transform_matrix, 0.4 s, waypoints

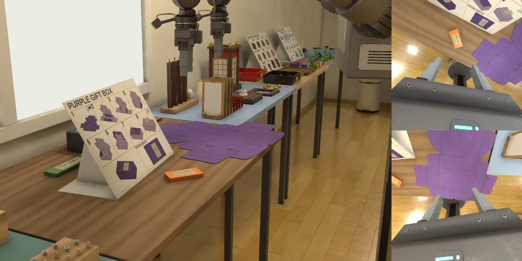R 550 -208 329, 0 0 -100, 0 -100 0, 70. L 588 221 333, 0 0 -100, 1 -100 0, 70. Base. Camera 320 1587 546, 17 -95 -27, -98 -17 0
right matrix: 1.000 0.004 -0.004 0.550 0.004 -1.000 0.000 -0.208 -0.004 0.000 -1.000 0.329; gripper: 0.070
left matrix: 1.000 0.006 0.000 0.588 0.006 -1.000 -0.004 0.221 0.000 0.004 -1.000 0.333; gripper: 0.070
base: 0.000 0.000 0.000

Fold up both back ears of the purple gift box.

right matrix: 1.000 0.004 -0.002 0.550 0.004 -1.000 -0.001 -0.207 -0.002 0.001 -1.000 0.329
left matrix: 1.000 0.013 -0.003 0.588 0.013 -1.000 0.003 0.221 -0.003 -0.003 -1.000 0.334
base: 0.000 0.000 -0.221
